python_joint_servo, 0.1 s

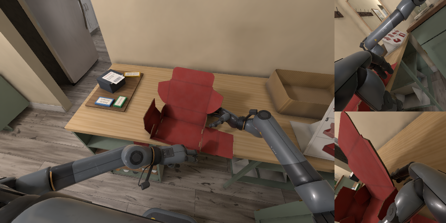R joints 20 37 -23 83 112 -52 19, 575 -87 867, -30 94 -14, 93 26 -26, 96, tips 17 -15 120, 29 105 124, 6 110 123, -18 110 119. L joints 0 52 -47 117 -93 18 122, 348 -14 836, 21 -45 -87, -34 80 -49, 59, tips 17 -9 123, 27 -85 125, 6 -84 125, -13 -40 67. Torso joints 659. Base. Head 12 50. Camera 125 16 1409, 63 13 -77, 21 -98 0
right.servo_j([0.357, 0.641, -0.405, 1.453, 1.953, -0.910, 0.339])
right.gripper.move(0.096)
right.move_thumb(0.017, -0.015, 0.120)
right.move_index(0.029, 0.105, 0.124)
right.move_middle(0.006, 0.110, 0.123)
right.move_ring(-0.018, 0.110, 0.119)
left.servo_j([0.007, 0.913, -0.813, 2.047, -1.630, 0.309, 2.128])
left.gripper.move(0.059)
left.move_thumb(0.017, -0.009, 0.123)
left.move_index(0.027, -0.085, 0.125)
left.move_middle(0.006, -0.084, 0.125)
left.move_ring(-0.013, -0.040, 0.067)
torso.move(0.659)
base.move(0.000, 0.000, 0.000)
head.move(0.207, 0.873)

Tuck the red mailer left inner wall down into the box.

right.servo_j([0.310, 0.702, -0.442, 1.569, 1.939, -0.834, 0.435])
right.move_index(0.029, 0.108, 0.122)
left.servo_j([0.054, 0.902, -0.815, 2.019, -1.614, 0.324, 2.146])
left.gripper.move(0.058)
